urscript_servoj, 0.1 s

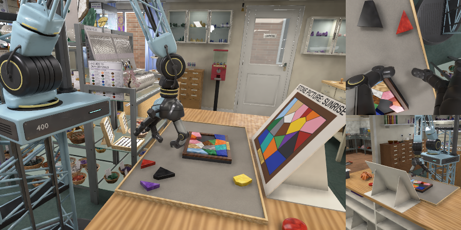R joints -9 24 21 134 -18 26 -126, 455 212 51, -2 0 -100, -99 16 2, 38, tips 0 -32 158, 30 125 157, 0 30 160, -30 125 157. Torso joints 526. Camera 797 -408 383, -44 85 -30, 88 47 4
servoj([-0.1520, 0.4110, 0.3747, 2.3418, -0.3128, 0.4520, -2.1942])
rq_move(191)
set_thumb([0.000, -0.032, 0.158])
set_index([0.030, 0.125, 0.157])
set_middle([0.000, 0.030, 0.160])
set_ring([-0.030, 0.125, 0.157])
set_torso([0.526])

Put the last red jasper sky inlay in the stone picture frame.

servoj([-0.0758, 0.3774, 0.3444, 2.4098, -0.2785, 0.4156, -2.1643])
set_middle([0.000, 0.029, 0.160])
